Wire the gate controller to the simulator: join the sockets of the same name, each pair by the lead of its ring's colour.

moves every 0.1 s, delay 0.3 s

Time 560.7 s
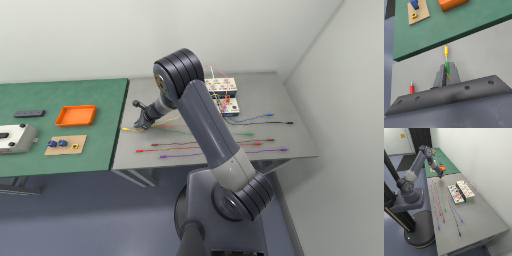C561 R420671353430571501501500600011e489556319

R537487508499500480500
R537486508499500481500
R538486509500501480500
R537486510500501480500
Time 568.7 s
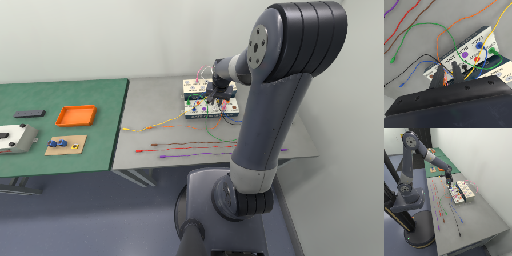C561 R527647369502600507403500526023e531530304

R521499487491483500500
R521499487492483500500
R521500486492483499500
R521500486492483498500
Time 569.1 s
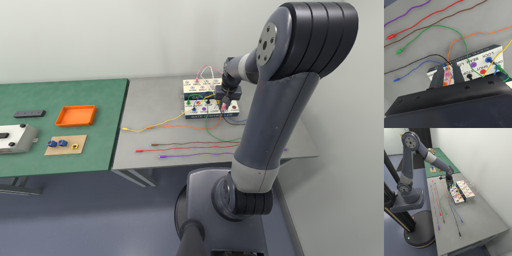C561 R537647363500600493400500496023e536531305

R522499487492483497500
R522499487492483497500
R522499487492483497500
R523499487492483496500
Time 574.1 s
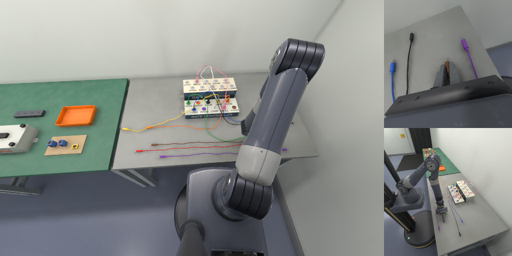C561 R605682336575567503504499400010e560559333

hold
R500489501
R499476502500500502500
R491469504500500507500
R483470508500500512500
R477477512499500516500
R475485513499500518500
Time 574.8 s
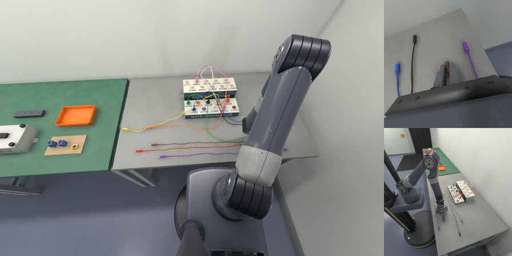C561 R604676337573569503504499400010e557549325

R475487515499500519500
R476487515499500519500
R476487515499500519500
R475487516499500519500
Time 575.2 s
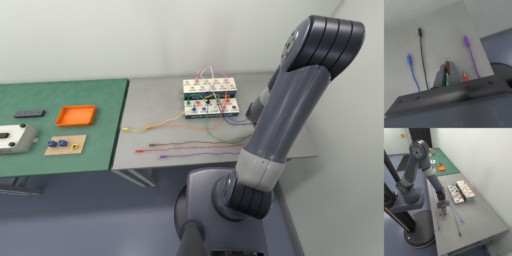C561 R595667341557582502504500400010e553539315

R475487516499500519500
R476487516499500519500
R477486517500500519500
R477486517500500519500
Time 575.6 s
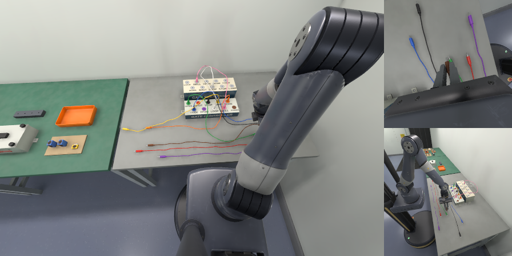C561 R583661350529596501504500400010e551533306

R477485518499500520500
R478485518499500519500
R479484519500500519500
R481484518500500519500
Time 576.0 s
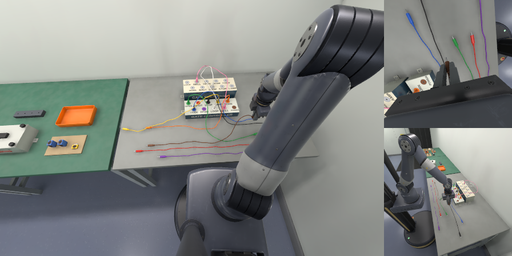C561 R573655357501600500504500400010e552533305

R483484520499500519500
R485484522499500519500
R488484524499500518500
R491483525500500518500
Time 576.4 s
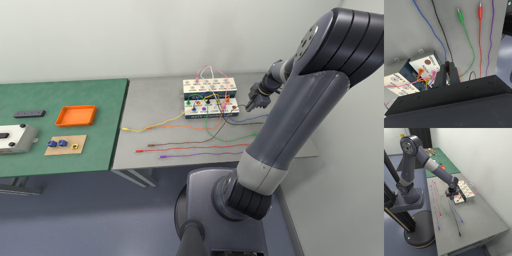C561 R564648366473596499504500400010e555535309

R494484527500500519500
R497488528500500518500
R499509521500501513500
R499529512500501507500
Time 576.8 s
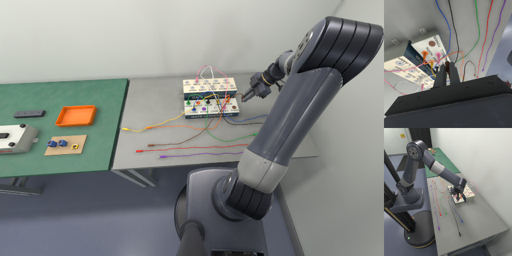C561 R559640377447585498504500400010e561543317

R499540505500500503500
R500541501
R500535499
R500526499
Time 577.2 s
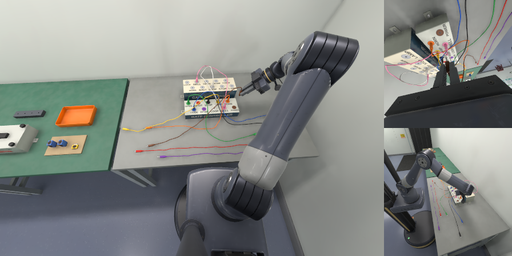C561 R559647385434575498503500400010e567554326

R500517499
R500509499
R500505499
R500502499
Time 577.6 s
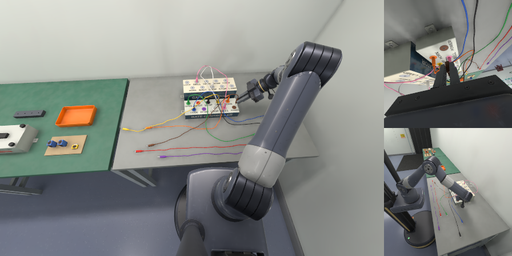C561 R559661385434575498504500400010e569560331

hold
hold
hold
R499505499
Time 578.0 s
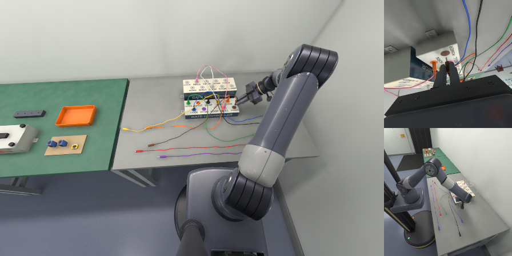C561 R559663385434575498504500400010e569561331

R499511499
R500512500
R500508500
R500504499
hold
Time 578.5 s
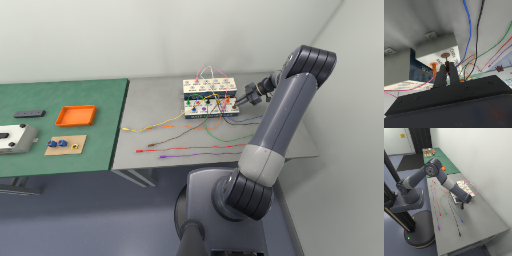C561 R558666385434575498504500400010e570564333

hold
hold
R500505499
R500510499
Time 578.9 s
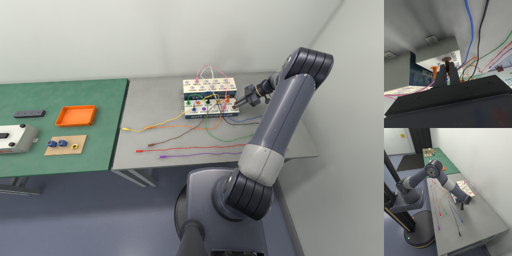C561 R558668386434575498504500400010e570564333

R500512499
R500512499
R500511499
hold
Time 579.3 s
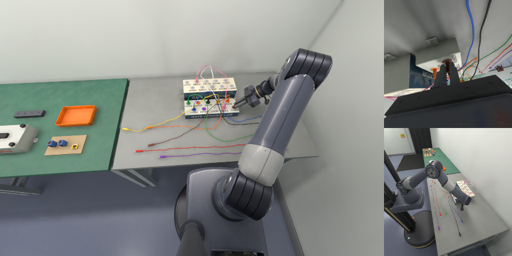C561 R558670386433574498504500400010e570565334

R500508499
R500505499
R500502499
R500499499
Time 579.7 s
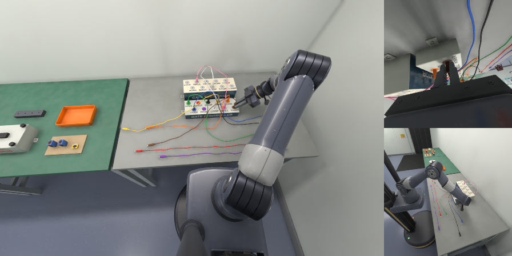C561 R559670386432574498504500400010e571566334

hold
hold
R500499499500500500513
hold
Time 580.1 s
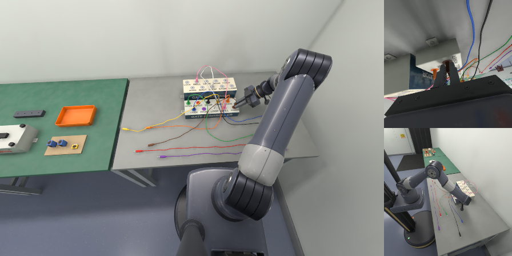C561 R558670385434575498504500400010e570565333

hold
R500499499
R502492499
R505479499
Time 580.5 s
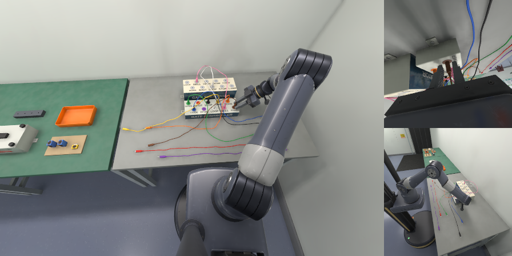C561 R558670385434575498504500400023e570565334

R508471496500500498500
R510469491500500493500
R509479485500500489500
R507493480501500485500
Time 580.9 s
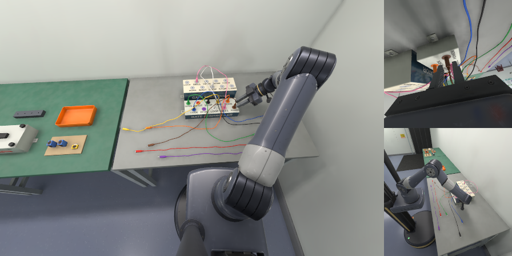C561 R561662385435576498504500400023e570561330

R506504476501500482500
R506506475501499481500
R506506476500499481500
R507506476500500481500
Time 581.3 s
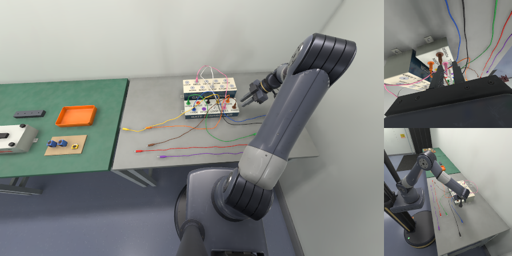C561 R564658377453588499503500400023e564549322

R507506476501500481500
R507505476501499481500
R506504476501499481500
R507504475501500481500
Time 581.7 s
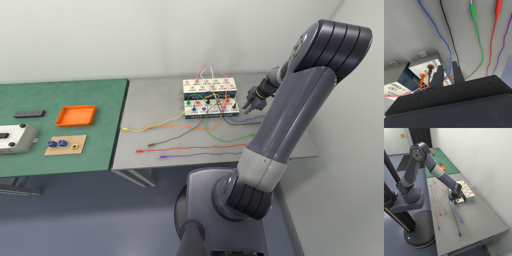C561 R567661368476597499504500400023e559542317

R507504475500500481500
R507504476500500481500
R507504476501500481500
R507503476501500481500
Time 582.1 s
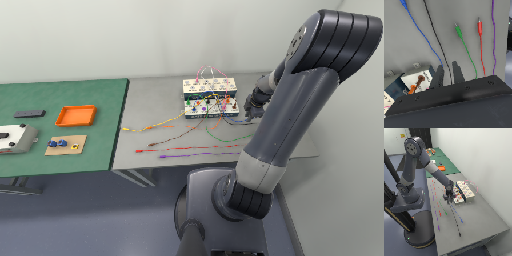C561 R570663356508600500505500400023e550535310

R507503476501500481500
R507503476501500481500
R507502476501500481500
R507501477501500480500
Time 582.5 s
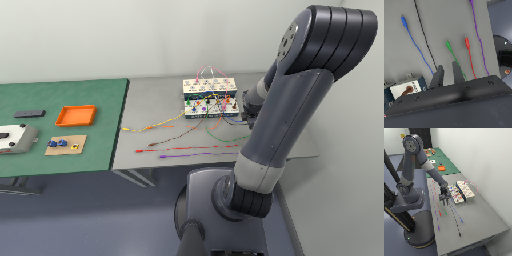C561 R573665346536593502506500400023e545533309

R507501477501500481500
R506502477502500482500
R506505481502499484503
R506512487501499488500
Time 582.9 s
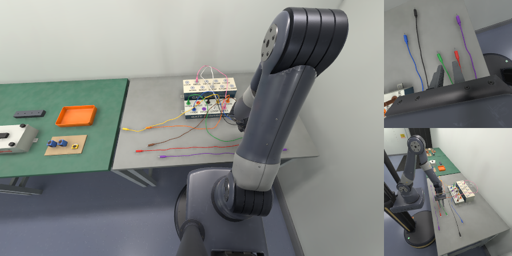C561 R576666335561579503506499400023e539536314

R506515493501500493500
R504513497
R502509499
R502505499
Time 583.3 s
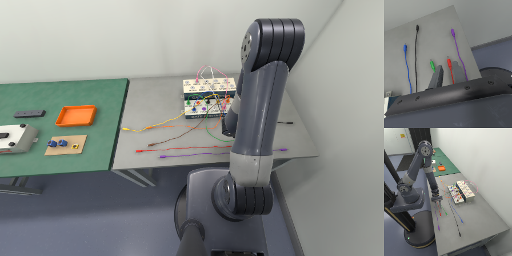C561 R578670329574567506507500400026e535546326

hold
hold
R500500500
hold
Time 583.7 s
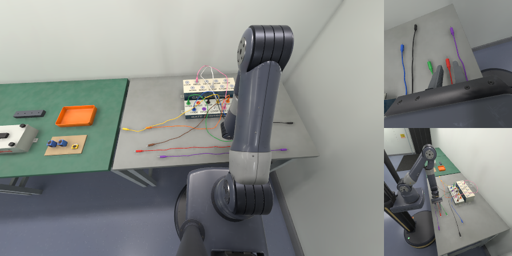C561 R579673329574567505507500400026e535549329

hold
R507507501500501500494
R514514502
R516518503
R513517502
R508515501
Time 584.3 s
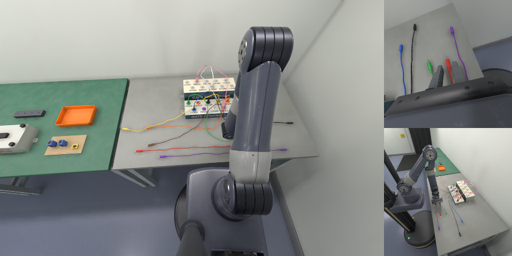C561 R581675329574567505506500400021e536550331

R505512500
R502506500
R501503500500500500480
hold
